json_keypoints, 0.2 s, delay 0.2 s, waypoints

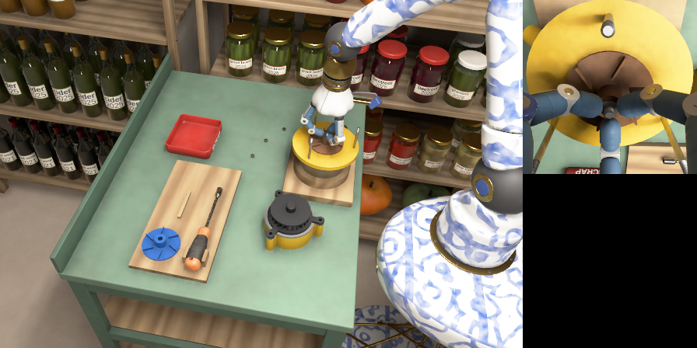R 362 -238 133, 0 0 -100, 50 86 0, 15, tips 0 -15 133, 13 8 132, -13 8 133. Base. Camera 386 595 879, 10 -67 -73, -98 -18 3
{"arm": {"points": [362.2, -237.8, 252.6, 353.6, -253.3, 132.6, 371.0, -223.4, 132.5], "thumb": [0.0, -15.4, 132.5], "index": [13.4, 7.7, 132.5], "middle": [-12.8, 7.8, 132.8]}, "base": [0.0, 0.0, 0.000]}

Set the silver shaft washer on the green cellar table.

{"arm": {"points": [360.8, -237.8, 252.3, 357.1, -247.0, 132.3, 367.2, -229.7, 132.3], "thumb": [0.0, -10.2, 132.3], "index": [9.4, 5.6, 132.3], "middle": [-9.3, 5.7, 132.4]}, "base": [-0.2, 0.2, 0.000]}
